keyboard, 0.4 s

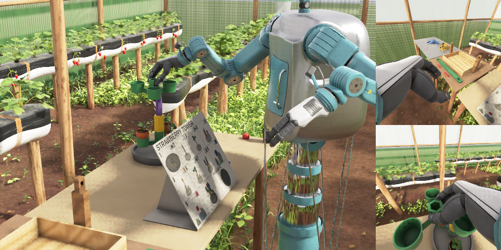R -135 426 1935, -55 75 -38, -58 -1 82, 33, tips 15 23 125, 21 70 125, 4 70 126. L 227 409 1205, -54 76 35, 55 0 84, 53, tips 15 -13 124, 21 -81 125, 4 -81 125. Base. Camera 1520, 0 30 95, 100 0 0

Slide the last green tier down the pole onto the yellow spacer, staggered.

R> a8 r19 w79 e11 x15
